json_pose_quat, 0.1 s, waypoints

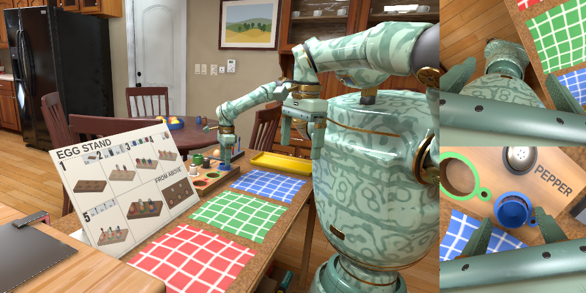R 314 -520 852, 0 0 -100, -10 -99 0, 67. L 348 13 1064, 0 0 -100, 0 -100 0, 110. Base. Camera 788 571 1252, -37 -89 -28, -93 37 4
{"right": {"position": [0.314, -0.520, 0.852], "rotation": [0.002, 0.999, -0.051, -0.001], "gripper": 0.067}, "left": {"position": [0.348, 0.013, 1.064], "rotation": [0.000, -1.000, 0.000, 0.000], "gripper": 0.110}, "base": [0.000, 0.000, 0.000]}

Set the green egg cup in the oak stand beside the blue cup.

{"right": {"position": [0.324, -0.548, 0.886], "rotation": [0.007, 0.999, -0.047, 0.002]}, "base": [-0.001, 0.000, -0.001]}
